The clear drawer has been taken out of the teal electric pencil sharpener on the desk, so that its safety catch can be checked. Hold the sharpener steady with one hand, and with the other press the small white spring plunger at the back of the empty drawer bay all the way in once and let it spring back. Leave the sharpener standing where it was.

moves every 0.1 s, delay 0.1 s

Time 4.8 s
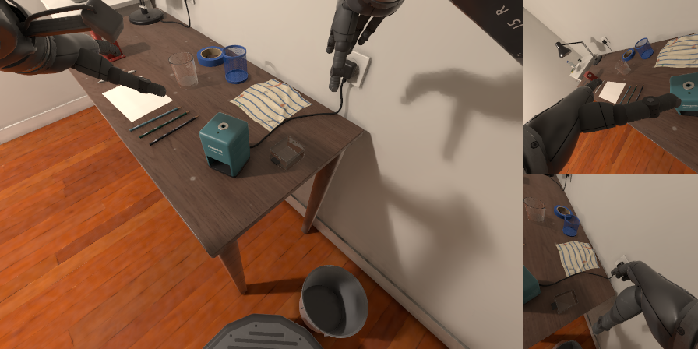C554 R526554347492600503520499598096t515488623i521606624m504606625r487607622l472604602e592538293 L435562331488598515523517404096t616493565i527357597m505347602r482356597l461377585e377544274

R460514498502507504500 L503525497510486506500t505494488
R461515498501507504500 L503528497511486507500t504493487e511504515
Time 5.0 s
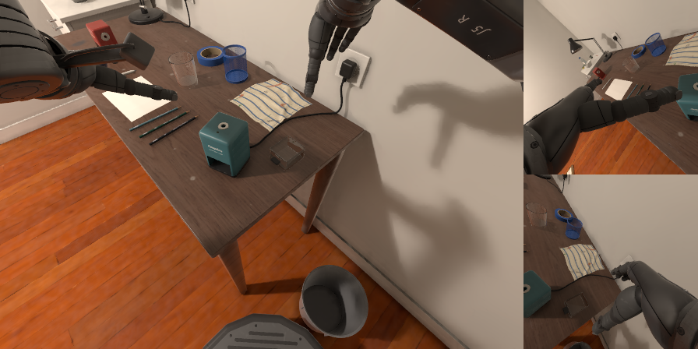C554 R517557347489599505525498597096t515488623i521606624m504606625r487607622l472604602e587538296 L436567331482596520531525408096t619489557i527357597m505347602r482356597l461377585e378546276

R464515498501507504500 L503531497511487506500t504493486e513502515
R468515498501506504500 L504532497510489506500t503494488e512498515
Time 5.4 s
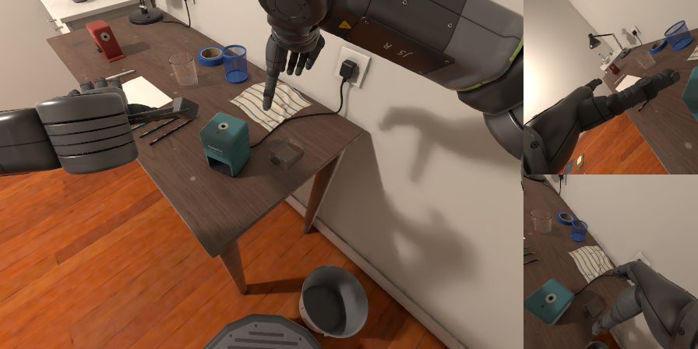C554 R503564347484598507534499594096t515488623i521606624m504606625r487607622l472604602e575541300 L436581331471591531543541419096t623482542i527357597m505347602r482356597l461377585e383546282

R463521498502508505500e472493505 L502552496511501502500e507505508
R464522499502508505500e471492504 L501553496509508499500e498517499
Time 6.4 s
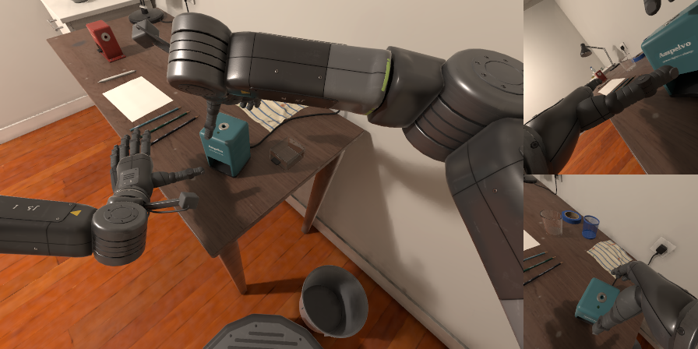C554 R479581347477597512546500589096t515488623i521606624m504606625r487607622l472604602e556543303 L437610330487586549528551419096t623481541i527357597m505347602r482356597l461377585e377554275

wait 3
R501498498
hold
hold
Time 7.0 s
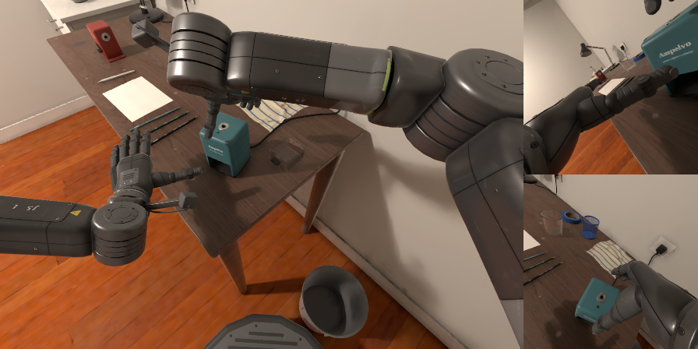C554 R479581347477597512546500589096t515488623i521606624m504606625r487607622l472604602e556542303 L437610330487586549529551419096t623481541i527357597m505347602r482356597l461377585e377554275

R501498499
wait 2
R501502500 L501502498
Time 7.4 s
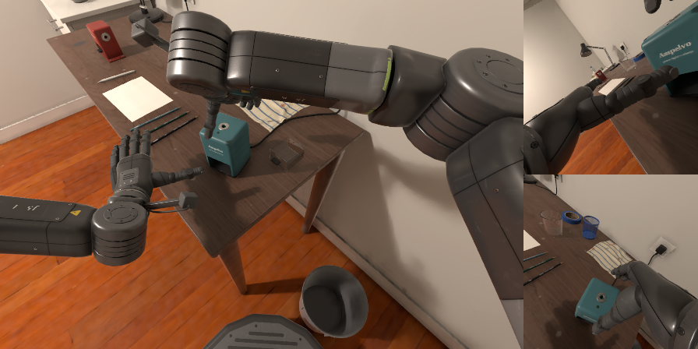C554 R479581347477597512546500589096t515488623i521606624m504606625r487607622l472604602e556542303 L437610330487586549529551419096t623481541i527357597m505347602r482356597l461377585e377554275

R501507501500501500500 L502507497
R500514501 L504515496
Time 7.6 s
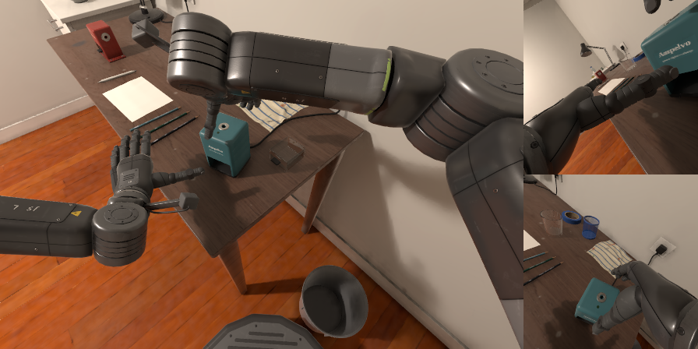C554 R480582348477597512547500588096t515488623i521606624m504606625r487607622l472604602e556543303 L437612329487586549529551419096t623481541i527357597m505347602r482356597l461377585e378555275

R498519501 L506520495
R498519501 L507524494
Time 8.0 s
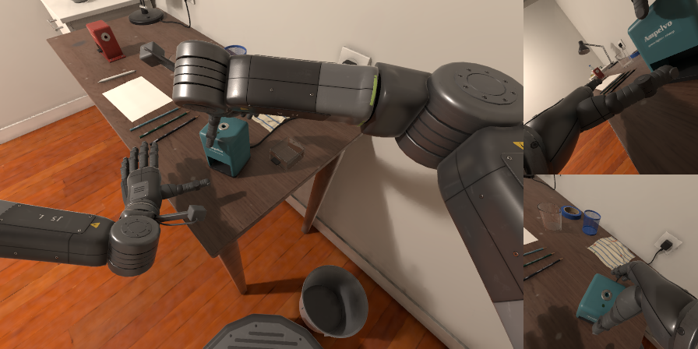C554 R479590348477597512547500588096t515488623i521606624m504606625r487607622l472604602e555547303 L439621328487586549529551419096t623481541i527357597m505347602r482356597l461377585e381561279

R500503499 L506517497
L504510498
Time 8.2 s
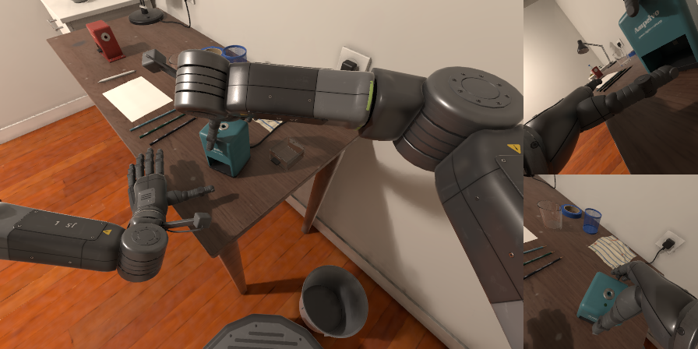C554 R478591348477597512547500588096t515488623i521606624m504606625r487607622l472604602e555548303 L441626327487586550529551419096t623481541i527357597m505347602r482356597l461377585e382565279

hold
hold
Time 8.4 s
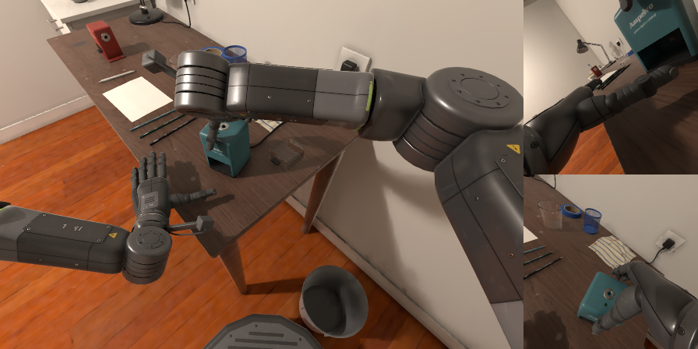C554 R478591348477597512547500588096t515488623i521606624m504606625r487607622l472604602e555548303 L441627327487586550529551419096t623481541i527357597m505347602r482356597l461377585e383566280

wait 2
Lr500501502
Rt500506501i500494501m500494500r500494500l500496502 L500499499499498500500
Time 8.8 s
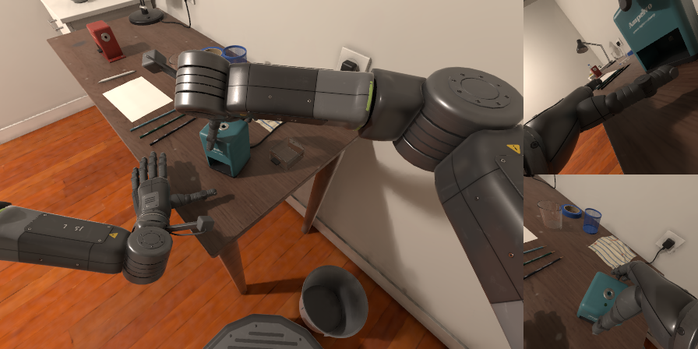C554 R478591348477597512547500588096t515488623i521606624m504606625r487607622l472604602e555548303 L441627327487586550529551419096t623481541i527357597m505347602r482356597l461377585e383566280

Rt500511501i500489501m500488500r500488500l500491504 L499500500498495500500r500500501
Rt500511501i500488501m500488500r500488500 L499501501496491499500r500499499
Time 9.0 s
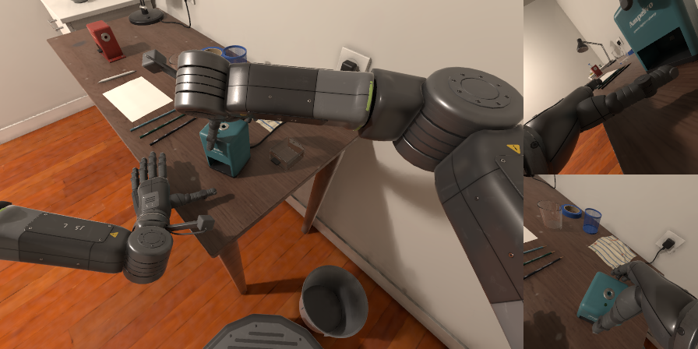C554 R478591348477597512547500588096t515491624i521602625m504603625r488603622l472602603e555548303 L441627327486586549530550419096t623481541i527357597m505347602r482356599l461377585e383566280

Rt500504500i500495500m500501500r500494500 L498501501496488499500
R501499499t500504501i500501500m500503500r500498500l500498501 L500500501496486499500
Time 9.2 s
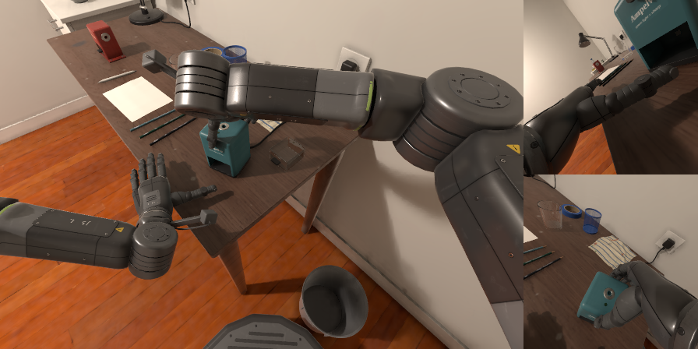C554 R478591348477597512547500588083t515497624i521594626m504595625r488595622l472596606e555548303 L440628328483588544538547421096t623481541i527357597m505347602r482355598l461377585e385567282

Rt500510502i500499501m500502500 L502501501497484499500e517508515
Rt500515502i500496501m500497500 L505501501498483499500e522507519
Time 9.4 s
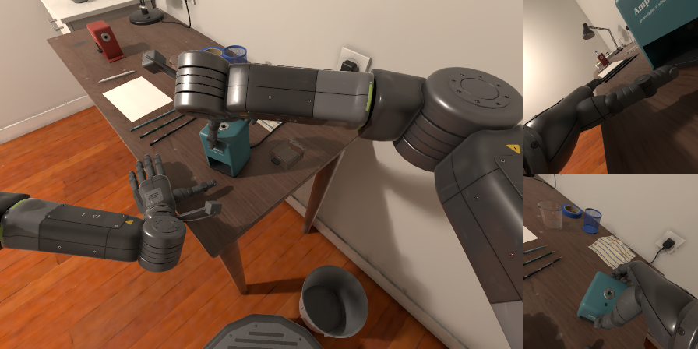C554 R478591348477597512547500588085t515497625i521595626m504599625r488595622l472595607e555548303 L440628328479589540547545424096t623481541i527357597m505347602r482355597l461377585e389569285

L509501500498483498500e530494527
Rt500514501i500494501m500496500r500498500l501499501 L513501500499484498500e545468540
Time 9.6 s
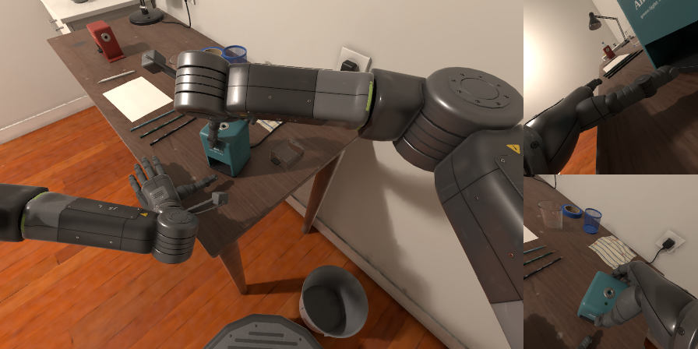C554 R478591348477597512547500588081t515499625i521595626m504597625r487595622l472595607e555548304 L441629328476590536557543430096t623481541i527357597m505347602r482355597l461377585e394569290

L513499504501485499500e550460540
Rr500497500 L513497514502489501500e540473527
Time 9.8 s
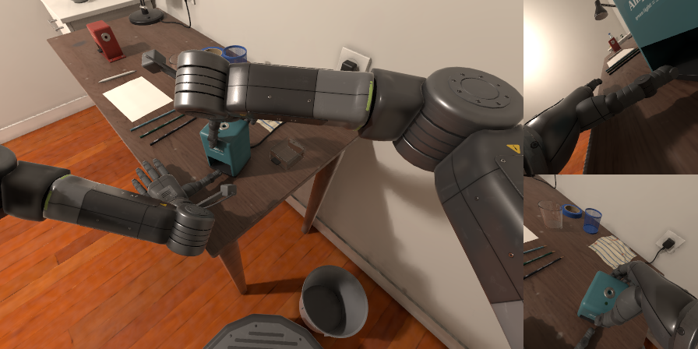C554 R478591348477597512547500588081t515500625i521595626m504596625r487595622l472595607e555548304 L443629328474590534563542435096t623481541i527357597m505347602r482355597l461377585e399565295

Ri500493500 L514499523e525491513
L515499527e517497508
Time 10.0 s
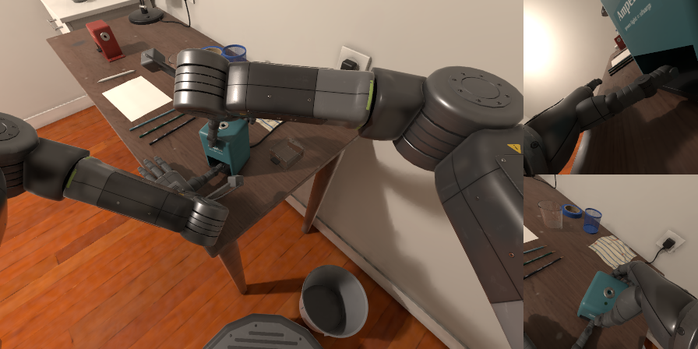C554 R478591348477597512547500588081t515499625i521594626m504595625r487595621l473594607e555547303 L446629333471590533567544440096t623481541i527357597m505347602r482355597l461377585e410558302

Rr500497500 L515499525e514498506
Rt500514501i500494501 L512498519e511499505
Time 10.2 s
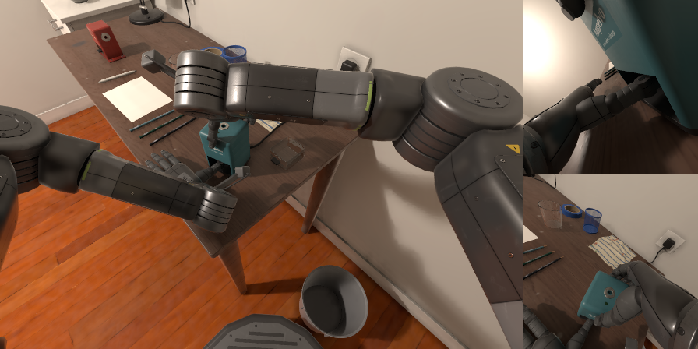C554 R478591348477597512547500588080t515499625i521594626m504595625r487594621l473594607e555547303 L449629338471590533567543440096t623481541i527357597m505347602r482355597l461377585e413558303

L509498514
L505499507
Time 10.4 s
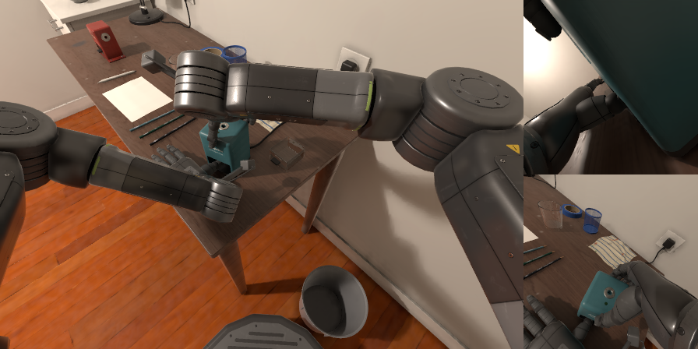C554 R478591348477597512547500588080t515499625i521594626m504595625r487594621l473594607e555547303 L451629341471590533567543440096t623481541i527357597m505347602r482355597l461377585e415557304

hold
hold
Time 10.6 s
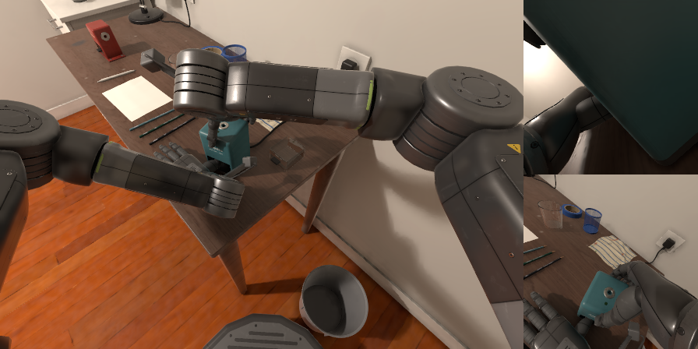C554 R478591348477597512547500588080t515499625i521594626m504595625r487594621l473594607e555547303 L451629342471590533567543440096t623481541i527357597m505347602r482355597l461377585e415557304

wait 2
L501499500500499499500
L502499501
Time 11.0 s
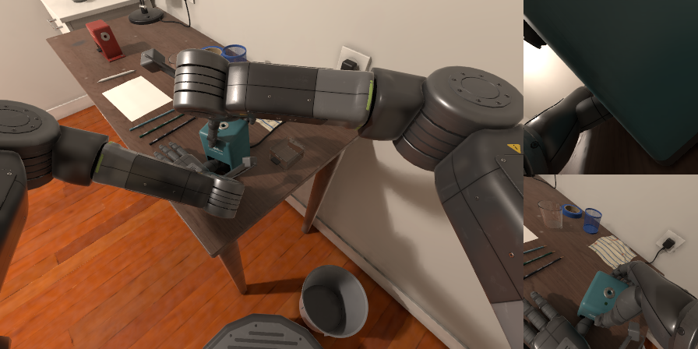C554 R478591348477597512547500588080t515499625i521594626m504595625r487594621l473594607e555547303 L451629342472590533567543440096t623481541i527357597m505347602r482355597l461377585e415557304

hold
L502498501
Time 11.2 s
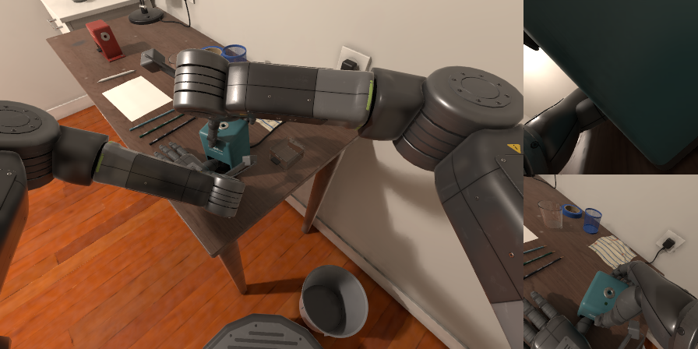C554 R478591348477597512547500588080t515499625i521594626m504595625r487594621l473594607e555547303 L452629343472590533568543440096t623481541i527357597m505347602r482355597l461377585e415558304

hold
L501498501
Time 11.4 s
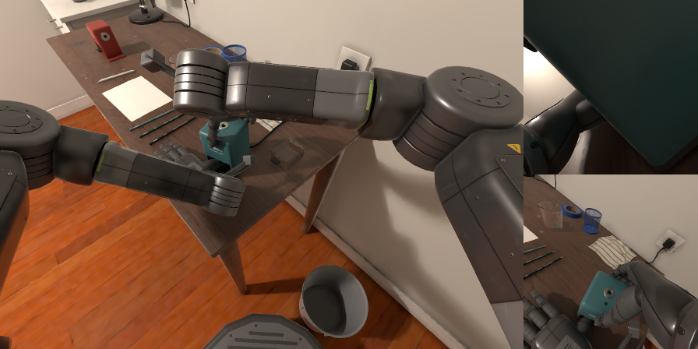C554 R478591348477597512547500588080t515499625i521594626m504595625r487594621l473594607e555547303 L452629343472590533568543440096t623481541i527357597m505347602r482355597l461377585e416557304

L501499501
L502499502
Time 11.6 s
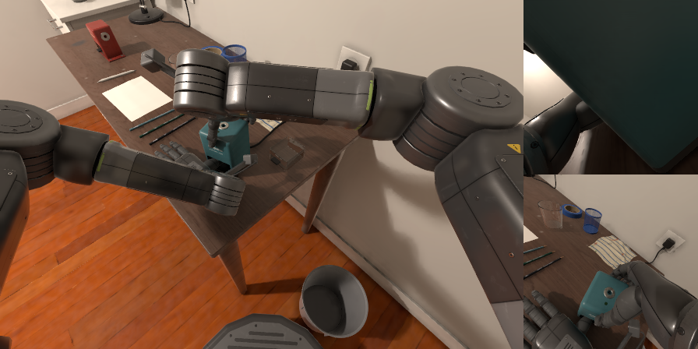C554 R478591348477597512547500588080t515499625i521594626m504595625r487594621l473594607e555547303 L452629343472590533568543440096t623481541i527357597m505347602r482355597l461377585e416557304

hold
L502499501
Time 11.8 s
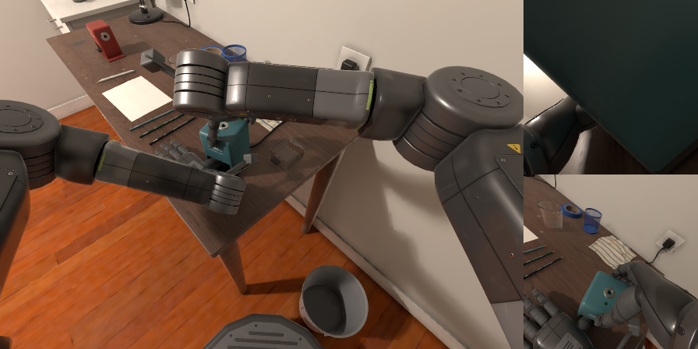C554 R478591348477597512547500588080t515499625i521594626m504595625r487594621l473594607e555547303 L452629344472590533568543440096t623481541i527357597m505347602r482355597l461377585e416557304

L502499501
L502499501
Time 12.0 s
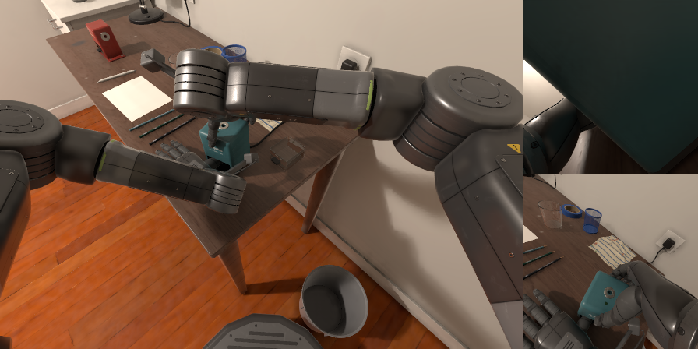C554 R478591348477597512547500588080t515499625i521594626m504595625r487594621l473594607e555547303 L452629344472590533568543440096t623481541i527357597m505347602r482355597l461377585e416558304

R501499499 L501499499t500499500
Lt500497500
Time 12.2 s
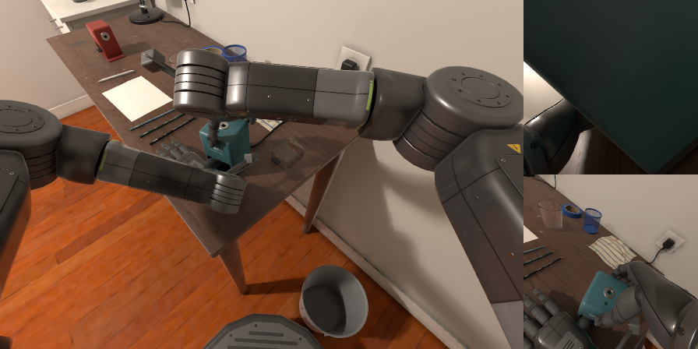C554 R478591348477597512547500588080t515499625i521594626m504595625r487594621l473594607e555547303 L453629344472590533568543440096t623481541i527357597m505347602r482355597l461377585e416558304

Lt500497500
Lt500497500
hold
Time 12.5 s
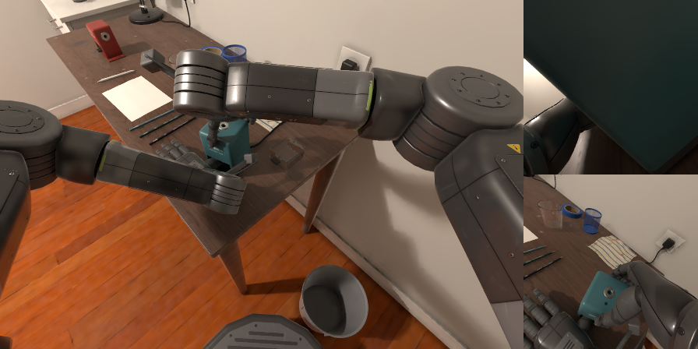C554 R478591348477597512547500588080t515499625i521594626m504595625r487595621l473594607e555547303 L452629344472590533568543440096t623479541i527357597m505347602r482355597l461377585e416558304

hold
L500498499t500499499
L499498497t500500499
L497498493t500501498
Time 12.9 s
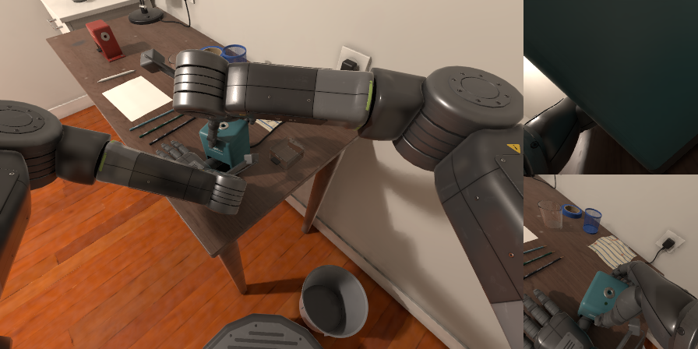C554 R478591348477597512547500588080t515499625i521594626m504595625r487595621l473594607e555547303 L452629344472590533568543440096t623478541i527357597m505347602r482355597l461377585e416558304

L495499488t500502500
L493499486t500502501
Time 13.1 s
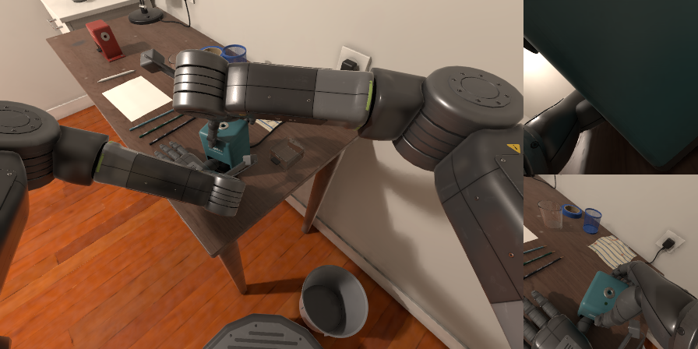C554 R478591348477597512547500588080t515499625i521594626m504595625r487595621l473594607e555547303 L451628342472590533568543440096t623479540i527357597m505347602r482355597l461377585e415558304

L496499490
Lt500501501
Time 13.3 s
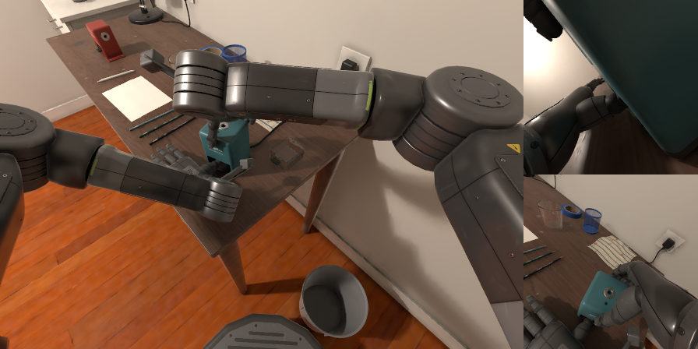C554 R478591348477597512547500588080t515500625i521594626m504595625r487595621l473594607e555547303 L450629339472590533568543440096t623480541i527357597m505347602r482355597l461377585e414558303

hold
hold
hold
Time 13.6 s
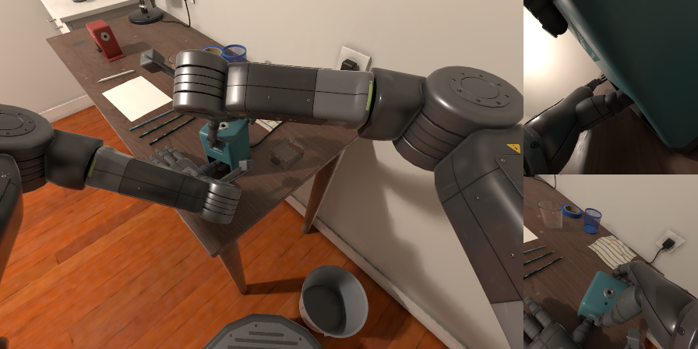C554 R478591348477597512547500588080t515499625i521594626m504595625r487595621l473594607e555547303 L450629339472590533568543440096t623481541i527357597m505347602r482355597l461377585e413558303

Rt499510500i499495500m500499500 L498499494
Rt500503500i500498500r500499500 L494499488
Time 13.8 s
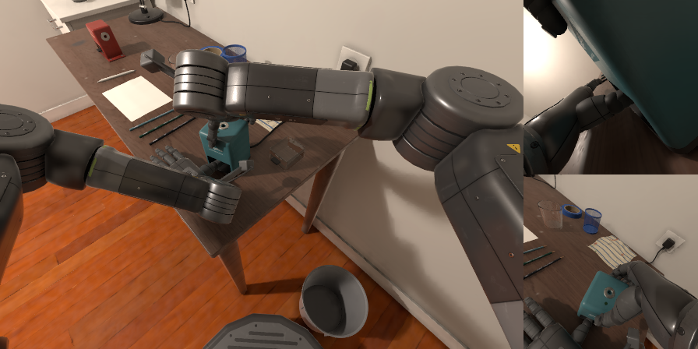C554 R478591348477597512547500588080t515499625i521594626m504595625r487595621l473594607e555547303 L450629339472590533568543440096t623481541i527357597m505347602r482355597l461377585e413558303

Rt500499500i500501500m500501500r500501500 L490499481
Rt500499500i500502500m500502500r500502500l500501499 L488498475e488499495
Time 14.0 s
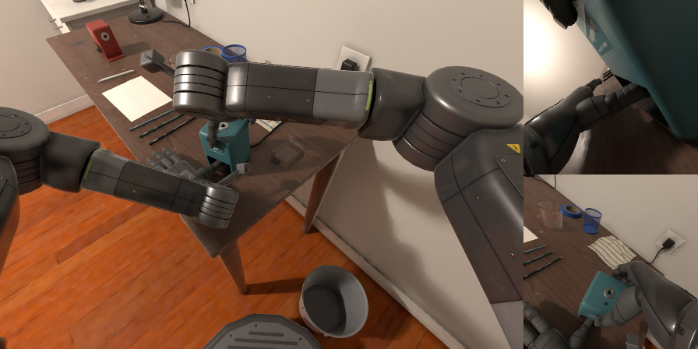C554 R478591348477597512547500588082t515498624i521595626m504595625r487595621l473594607e555547303 L448629335472590533568543440096t623481541i527357597m505347602r482355597l461377585e410559301

Rt500499501i500502501m500503500r500503500l500502499 L486498471e488497495
R501497499t500498500i500503500m500503500r500503500l500503499 L483496471e490489496
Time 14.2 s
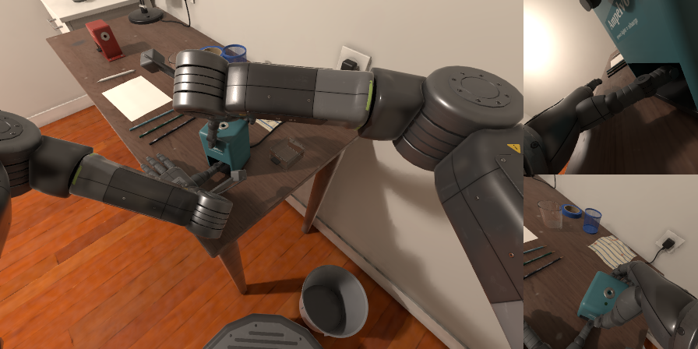C554 R478590348477597512547500588085t515497625i521596626m504597625r487596621l473593608e555547303 L445628329472590533568543440096t623481541i527357597m505347602r482355597l461377585e408558300

R501491499t500495499i500503500m500507500r500507500l500506497 L479491476e485485493
R501483499t500491498i500507498m500508500r500509500l499511495 L476485483e478483489
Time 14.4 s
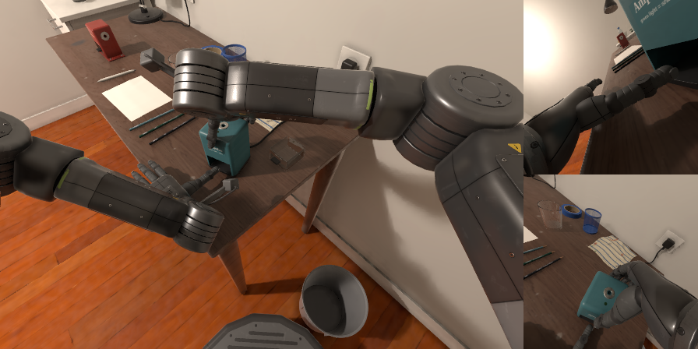C554 R478590348477597512547500588087t515496625i521598626m504598625r487598621l473595607e555547303 L442628325472590533568543440096t623481541i527357597m505347602r482355597l461377585e407557300

R502473497i500507499m500507500r500508500 L474480490e472481484
R503466495t500495499i500506499 L474477496e471479481
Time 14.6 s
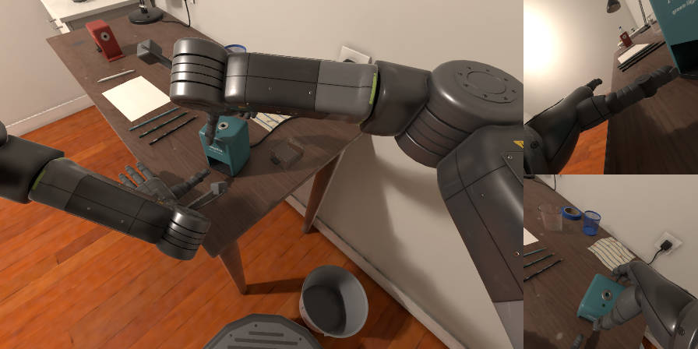C554 R478586348477597512547500588096t515490624i521601625m504604625r487604621l472601604e555546303 L436624322472590533568543440096t623481541i527357597m505347602r482355597l461377585e402553298

R505460491 L476477500e473479480
R508459488 L479479501
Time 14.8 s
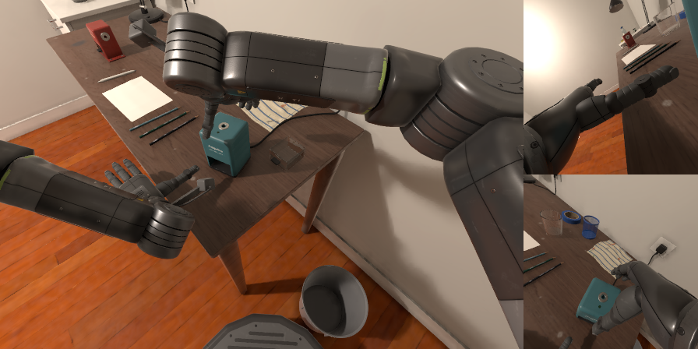C554 R479579347477597513547500588096t515487623i521606624m504606625r487607621l472604602e555542303 L431620322472590533568543440096t623481541i527357597m505347602r482355597l461377585e397549294

R511463484e510472495 L484482501
R513469481e513465492 L489486501
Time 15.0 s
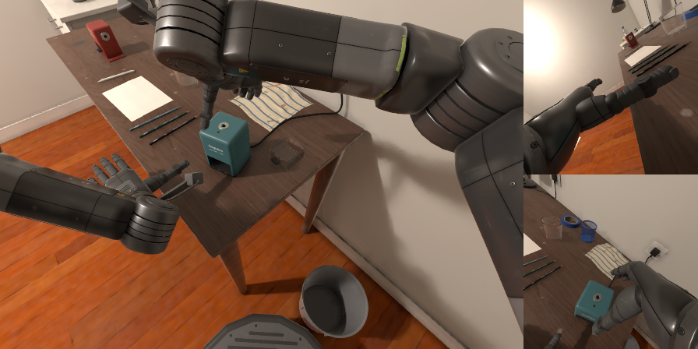C554 R480571344477597513547500588096t515487623i521604625m504606625r487607621l472604602e556538302 L427616322472590533568543440096t623481541i527357597m505347602r482355597l461377585e392545290

R512479481e513467491 L495492500
R510486484
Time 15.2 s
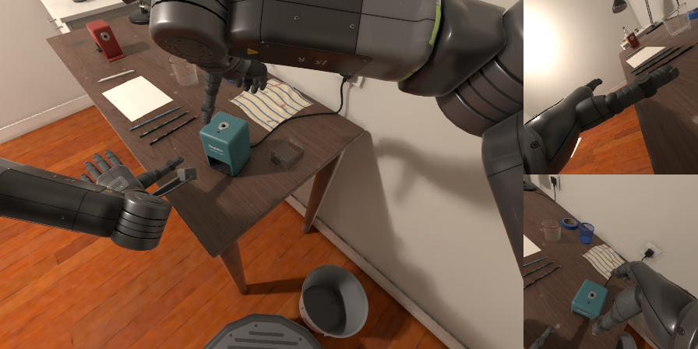C554 R483564340477596513547499588096t515487623i521604625m504606625r487607621l472604602e561527300 L424614323472590533568543440096t623481541i527357597m505347602r482355597l461377585e388543287

R506494491
L500499500
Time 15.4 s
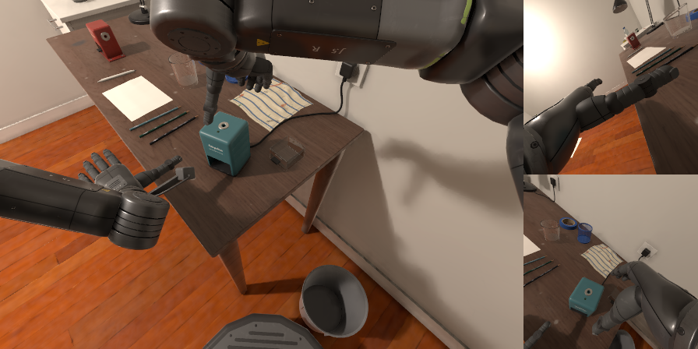C554 R484563338477597513547500588096t515487623i521604625m504606625r487607621l472604602e562526299 L424613323472590533568543440096t623481541i527357597m505347602r482355597l461377585e388543287

R501499499
hold
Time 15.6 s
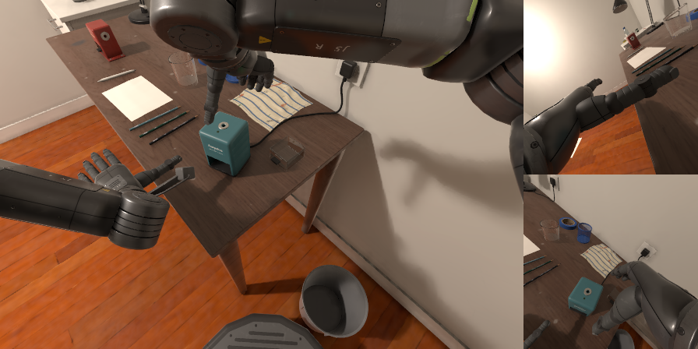C554 R485563337477597512547500588096t515487623i521604625m504606625r487607621l472604602e562525299 L424614323472590533568543440096t623481541i527357597m505347602r482355597l461377585e388543286

hold
hold
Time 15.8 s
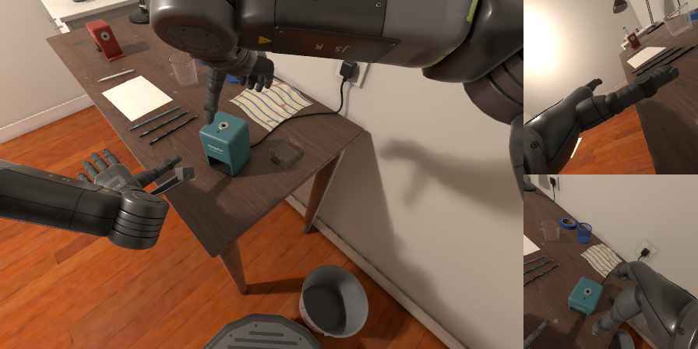C554 R485563337477597512547500588096t515487623i521604625m504606625r487607621l472604602e562525299 L424614323472590533568543440096t623481541i527357597m505347602r482355597l461377585e388543286

hold
hold
